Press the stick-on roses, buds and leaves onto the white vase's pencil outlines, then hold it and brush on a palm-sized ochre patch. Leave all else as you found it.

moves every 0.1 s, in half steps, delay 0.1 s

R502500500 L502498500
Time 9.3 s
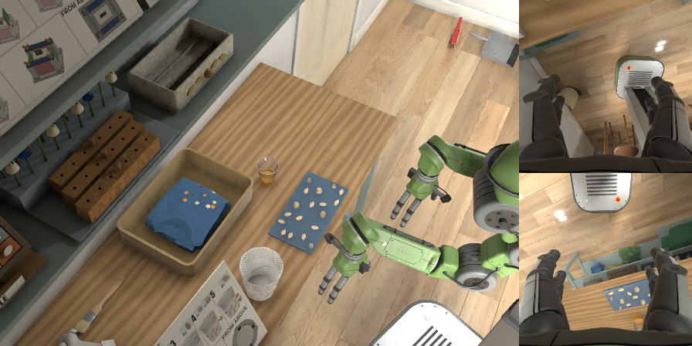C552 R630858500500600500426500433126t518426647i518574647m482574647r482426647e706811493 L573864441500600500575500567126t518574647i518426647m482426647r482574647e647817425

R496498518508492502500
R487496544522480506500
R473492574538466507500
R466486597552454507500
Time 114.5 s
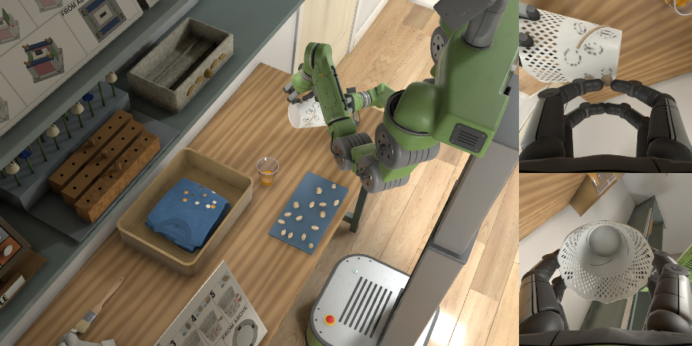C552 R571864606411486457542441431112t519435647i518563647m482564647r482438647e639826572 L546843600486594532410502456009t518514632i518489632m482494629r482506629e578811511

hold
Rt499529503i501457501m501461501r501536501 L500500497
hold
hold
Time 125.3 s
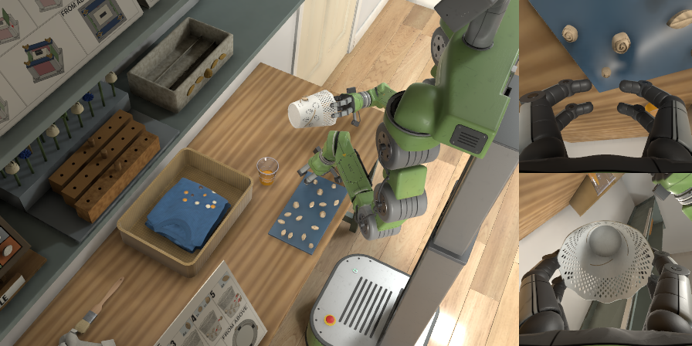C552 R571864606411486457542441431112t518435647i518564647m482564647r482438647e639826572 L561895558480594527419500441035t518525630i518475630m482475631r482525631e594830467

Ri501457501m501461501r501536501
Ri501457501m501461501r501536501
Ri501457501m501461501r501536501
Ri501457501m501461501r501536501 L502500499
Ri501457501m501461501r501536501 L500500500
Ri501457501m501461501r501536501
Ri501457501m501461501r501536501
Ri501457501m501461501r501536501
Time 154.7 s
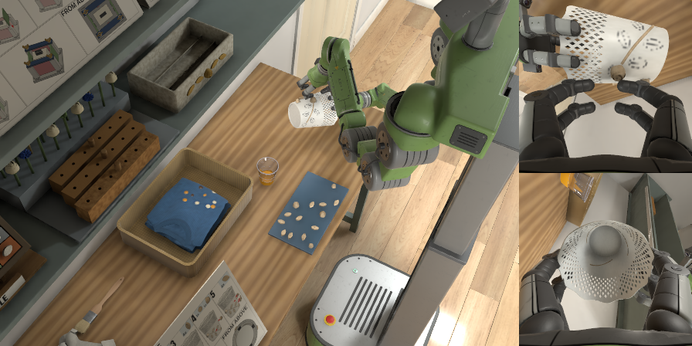C552 R571864607411486458533415459112t519435647i518563647m482564647r482438647e639825573 L560844608486594531410501457029t518522631i518478631m482478630r482521631e584808516

L499506496
hold
L502496496
L499490496t500500501
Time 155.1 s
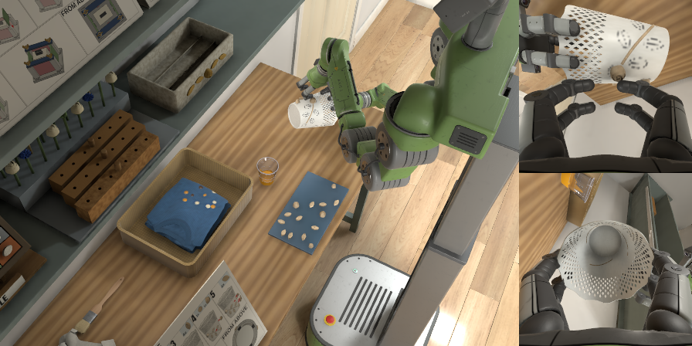C552 R571864607411486458533415459112t519435647i518563647m482563647r482438647e639825573 L559844608486594531410501457028t518522630i518478631m482478630r482521631e584808516

L491492489
L483498486
L487510488
L495518494
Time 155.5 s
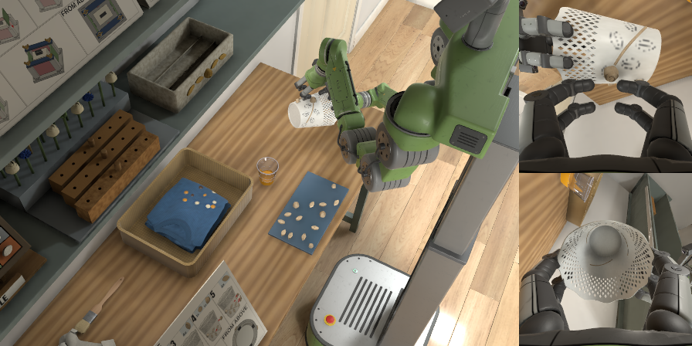C552 R571864607411486458533415459112t519435647i518563647m482564647r482438647e639825573 L557844606486594531410501457028t518522631i518478631m482478630r482521631e583809515

hold
L503504497
L503500497
hold
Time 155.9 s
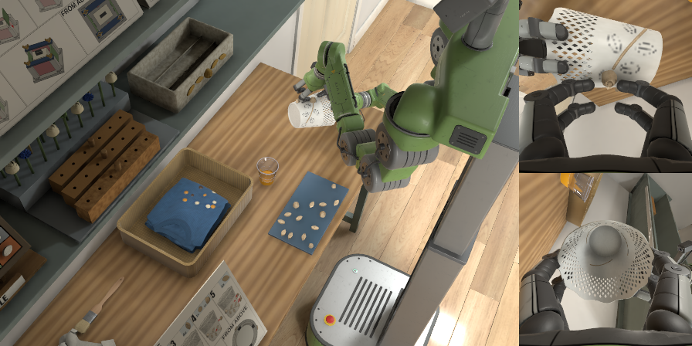C552 R571864607411486458533415459112t519435647i518563647m482564647r482438647e639825573 L557846606486594531410501457028t518522631i518478631m482478630r482521631e583809514

hold
hold
L503496497
L506496498
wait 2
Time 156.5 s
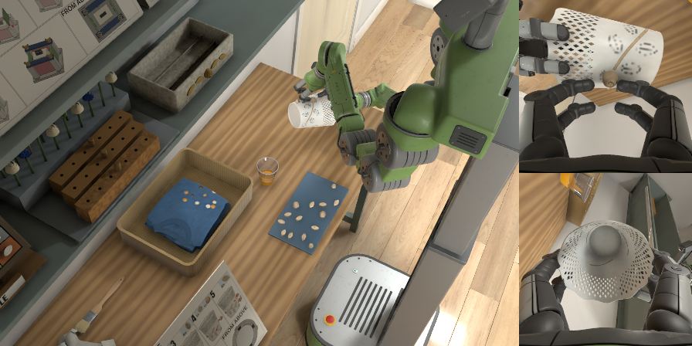C552 R571864606411486458533415459112t519435647i518563647m482564647r482438647e639825573 L557846606486594531410501457028t518522631i518478631m482478630r482521631e583809514

L503498497
hold
hold
hold
L497494497
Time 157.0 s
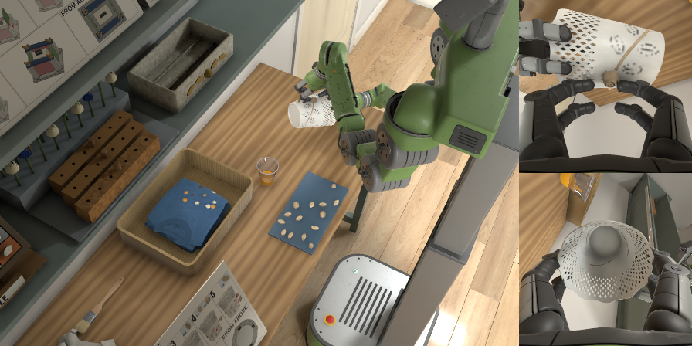C552 R571864606411486458533415459112t519435647i518563647m482564647r482438647e639825573 L558846606486594531410501457028t518522631i518478631m482478630r482521631e583809514

L492488494
L478484487
L469484482
Rt499531503i501459501m501461501r501536501 L476490484
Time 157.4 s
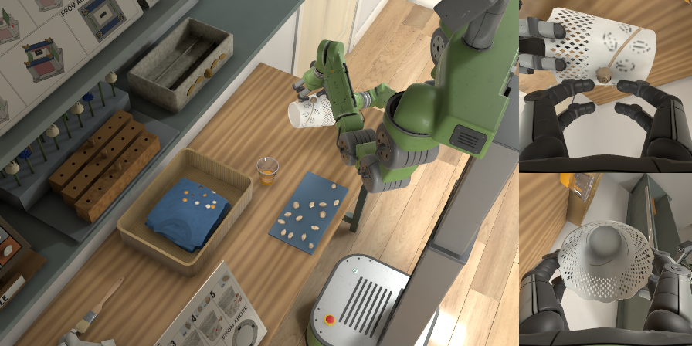C552 R571864607411486458533415459112t519435647i518563647m482564647r482438647e639825573 L554844605486594531410501457028t518522631i518478631m482478630r482521631e582809514

L491500492
L499506496
L503508497
hold
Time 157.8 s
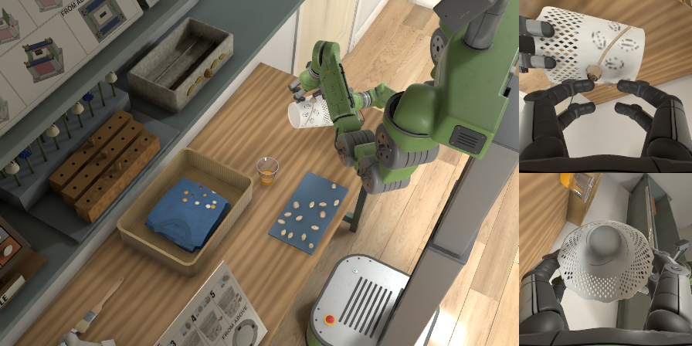C552 R571864606411486458533415459112t519435647i518563647m482563647r482438647e639825573 L552844604486594531410501457028t518522631i518478630m482478630r482521631e581809513

L502502496
L500496497
L503492497
L513492502
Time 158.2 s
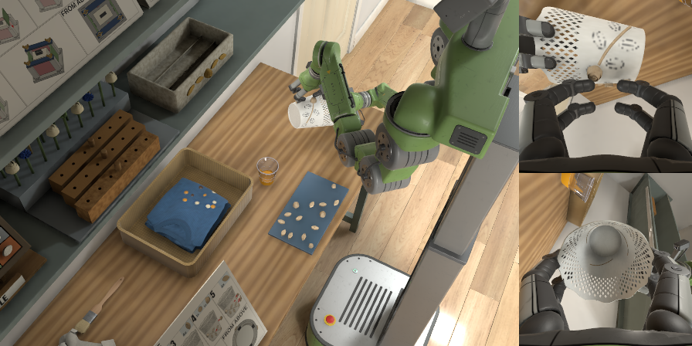C552 R571864607411486458533415459112t519435647i518564647m482564647r482438647e639825573 L553844604486594531410501457028t518522631i518478630m482478630r482521631e581809514

L521498506
L517510504
L508518501
L500514497
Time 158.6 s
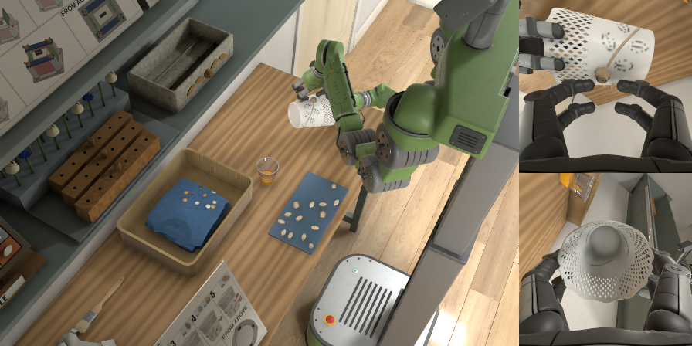C552 R571864607411486458533415459112t519435647i518564647m482564647r482438647e639825573 L556846605486594531410501457028t518522631i518478631m482478630r482521631e582809514

Ri501459501m501461501r501536501
Ri501459501m501461501r501536501
Ri501459501m501461501r501536501
Ri501459501m501461501r501536501
Ri501459501m501461501r501536501
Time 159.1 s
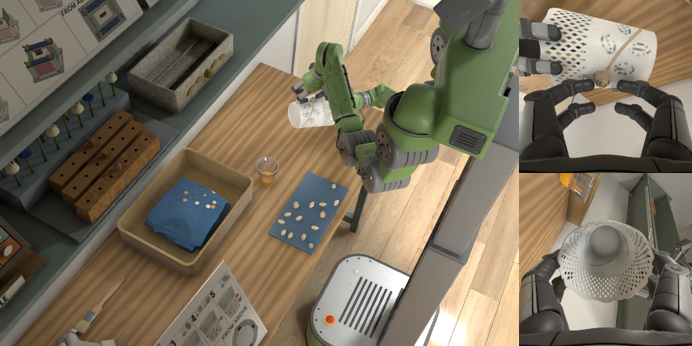C552 R571864607411486458533415459112t519435647i518564647m482564647r482438647e639825573 L555846605486594531410501457028t518522631i518478631m482478630r482521631e582809514

Ri501459501m501461501r501536501
Ri501459501m501461501r501536501 L499496496
Ri501459501m501461501r501536501 L498496494
Ri501459501m501461501r501536501 L498496494
Ri501459501m501461501r501536501
Ri501459501m501461501r501536501
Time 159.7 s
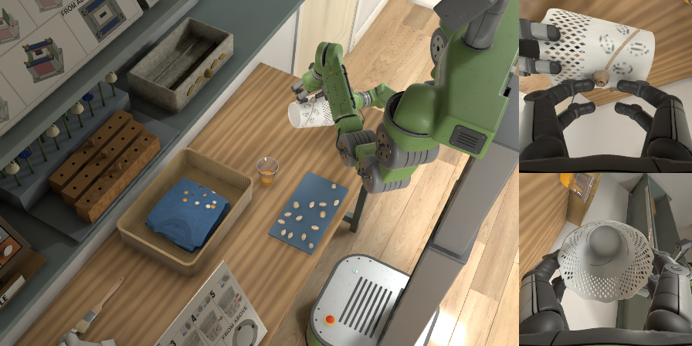C552 R571864606411486458533415459112t519435647i518564647m482564647r482438647e639825573 L555846605486594531410501457028t518522631i518478631m482478630r482521631e582809513

Ri501459501m501461501r501536501 L500498497
Ri501459501m501461501r501536501
Ri501459501m501461501r501536501
Ri501459501m501461501r501536501
Ri501459501m501461501r501536501
Ri501459501m501461501r501536501
Ri501459501m501461501r501536501
Ri501459501m501461501r501536501 L499498496
Ri501459501m501461501r501536501
Ri501459501m501461501r501536501
Ri501459501m501461501r501536501
Ri501459501m501461501r501536501 Li500501499
Ri501459501m501461501r501536501
Ri501459501m501461501r501536501
Ri501459501m501461501r501536501 Li500502499
Ri501459501m501461501r501536501
Ri501459501m501461501r501536501
Ri501459501m501461501r501536501
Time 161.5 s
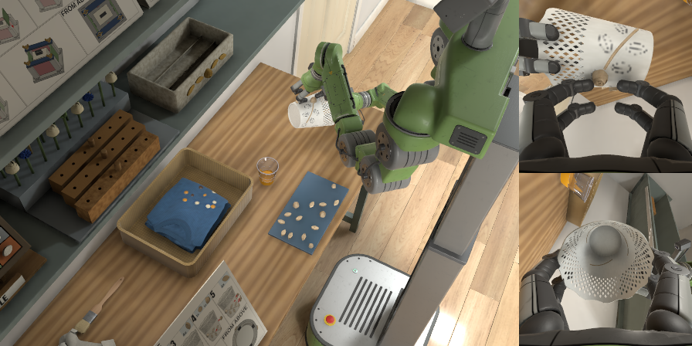C552 R571864606411486457533415459112t519435647i518564647m482564647r482438647e639825573 L555846605486594531410501456029t518522631i518478631m482478630r482521631e582809513

Ri501459501m501461501r501536501
Ri501459501m501461501r501536501
Ri501459501m501461501r501536501 Li500503499
Ri501459501m501461501r501536501
Ri501459501m501461501r501536501
Ri501459501m501461501r501536501 L503498497
Ri501459501m502461501r502536501 L504500499
Ri502459501m502461501r502536501 L504500499
Ri502459501m502461501r502536501
Ri502459501m502461501r502536501 L499496496i500501500
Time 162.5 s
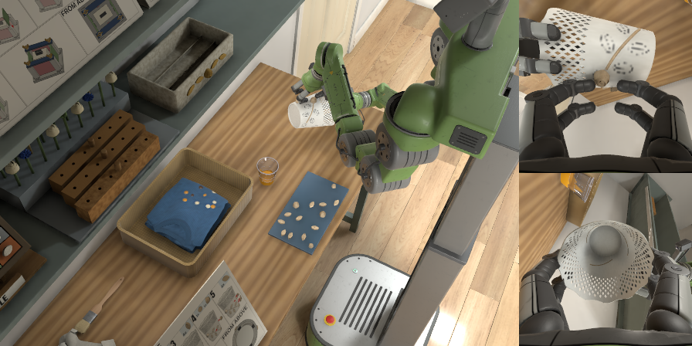C552 R571864606411486458533415459112t519435647i518564647m482564647r482438647e639825573 L555846605486594531410501456027t518522631i518479630m482478630r482521631e582809514

Ri502459501m502461501r502536501 L498496494
Ri502459501m502461501r502536501
Ri502459501m502461501r502536501 L499498496i500501500
Ri502459501m502461501r502536501 Li500501499
Ri502459501m502461501r502536501
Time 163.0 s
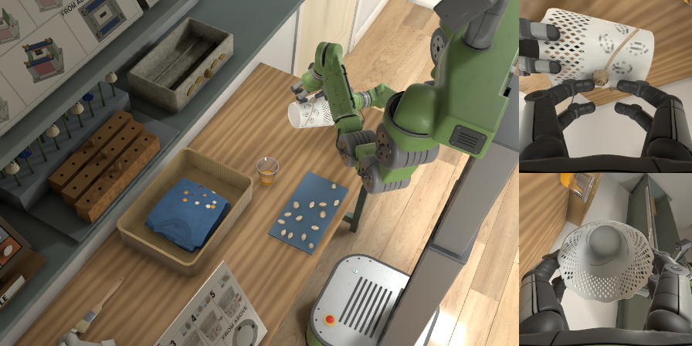C552 R571864606411486458533415459112t519435647i518564647m482564647r482438647e639825573 L555846605486594531410501456029t518522631i518478631m482478630r482521631e582809513

Ri502459501m502461501r502536501
Ri502459501m502461501r502536501
Ri502459501m502461501r502536501
Ri502459501m502461501r502536501
Ri502459501m502461501r502536501 Lt500502500i500500499m500498500r500503500
Ri502459501m502461501r502536501 L504498499
Ri502459501m502461501r502536501 L508498501i500499499r500502500
Ri502459501m502461501r502536501 L508490501i500499500
Ri502459501m502461501r502536501 L505480496500498500500
Ri502459501m502461501r502536501 L499468483500494500500i500499501
